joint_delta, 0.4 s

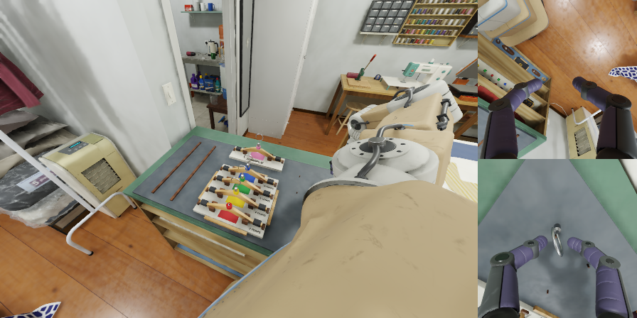R joints 64 101 -113 62 -47 26 -94, 55 -743 79, 0 1 -100, -90 45 1, 27, tips 0 -22 146, 0 22 147. L joints 111 33 -110 108 -77 14 50, 374 249 228, -1 0 -100, 39 92 0, 41, tips 0 29 146, 0 -29 146. Torso joints 634. Base. Head -48 43. Camera 69 -64 649, 49 -55 -68, -75 -67 0

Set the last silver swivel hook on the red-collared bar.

R495428317471712547639500i500500500 L500501500501500500500500i500499500 B500500500
